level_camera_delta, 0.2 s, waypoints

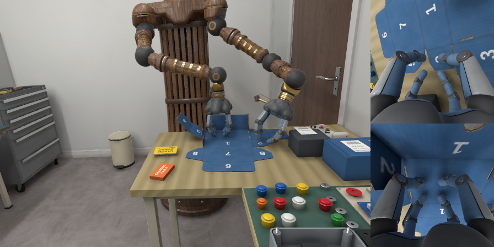R 142 419 1129, -1 100 0, 60 0 -80, 49, tips 0 -35 179, 34 0 179, 0 34 178, -35 0 179. L 321 405 974, -50 85 -17, -32 0 95, 49, tips 0 35 179, 35 0 179, 0 -34 178, -36 -1 179. Base. Camera 440, -2 31 95, 100 8 0

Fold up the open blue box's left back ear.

R500513501500498500504t500501501i502500502m500504502r500500500 L495491500500503500500t500500500i500500500m500500500r501501500 B500500500
